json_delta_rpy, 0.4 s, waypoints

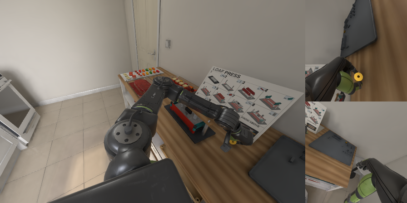R 281 -287 365, 0 0 -100, 100 0 0, 96, tips 15 -12 123, 21 106 124, 4 106 125, -12 107 122, -28 104 102. L 528 222 30, 31 31 -90, -70 71 1, 13, tips 15 -28 124, 15 -67 125, 6 -45 63, -10 -42 56, -22 -42 51. Base. Head 71 37. Camera 50 82 499, 26 75 -60, 94 -33 0

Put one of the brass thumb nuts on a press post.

{"right": {"position": {"x": 0.0, "y": -0.1, "z": 0.1}, "rotation": {"roll": -0.1, "pitch": 0.0, "yaw": 0.0}, "thumb": {"thumb_x": -0.1, "thumb_y": 0.1, "thumb_z": 0.0}, "index": {"index_x": 0.0, "index_y": -0.1, "index_z": 0.0}, "middle": {"middle_x": -0.1, "middle_y": -0.1, "middle_z": 0.0}, "ring": {"ring_x": -0.1, "ring_y": -0.1, "ring_z": 0.0}, "little": {"little_x": -0.1, "little_y": -0.1, "little_z": 0.0}}, "left": {"position": {"x": 2.2, "y": 3.1, "z": 0.8}, "rotation": {"roll": -16.2, "pitch": 15.9, "yaw": -1.6}, "grip": 0.00, "thumb": {"thumb_x": 1.0, "thumb_y": -14.0, "thumb_z": -3.7}, "index": {"index_x": 2.6, "index_y": 13.3, "index_z": -3.6}, "middle": {"middle_x": 0.0, "middle_y": 0.0, "middle_z": -0.1}, "ring": {"ring_x": -0.1, "ring_y": -0.2, "ring_z": -0.3}, "little": {"little_x": 0.5, "little_y": 0.3, "little_z": 0.0}}}
